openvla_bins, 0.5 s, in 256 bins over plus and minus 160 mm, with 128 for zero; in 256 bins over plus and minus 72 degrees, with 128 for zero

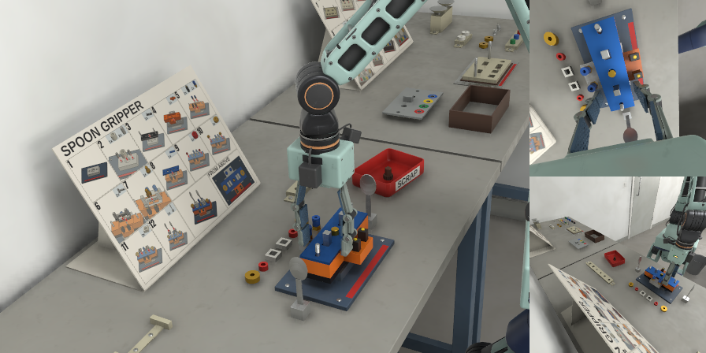R 104 107 1292, 8 87 48, 87 17 -46, 68. Base. Camera 814, -8 -87 -48

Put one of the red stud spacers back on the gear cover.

115 76 129 128 128 128 56 128 128 128
